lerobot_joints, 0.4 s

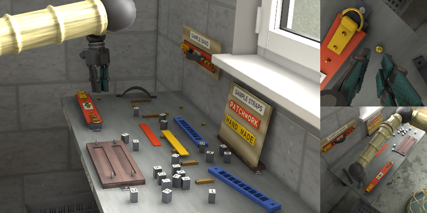R joints 101 1 73 88 -81 -84 160, 674 225 55, 3 -17 -99, 97 25 -2, 22. Torso joints 491. Camera 88 -1552 612, 41 86 -32, 91 -42 4
{"j1.pos": 100.8, "j2.pos": 0.7, "j3.pos": 73.3, "j4.pos": 87.8, "j5.pos": -80.6, "j6.pos": -83.8, "j7.pos": 159.9, "grip.pos": 19, "t1.pos": 491.0}

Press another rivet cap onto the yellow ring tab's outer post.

{"j1.pos": 99.8, "j2.pos": 0.5, "j3.pos": 72.1, "j4.pos": 87.1, "j5.pos": -81.4, "j6.pos": -82.5, "j7.pos": 159.5, "grip.pos": 19, "t1.pos": 490.7}
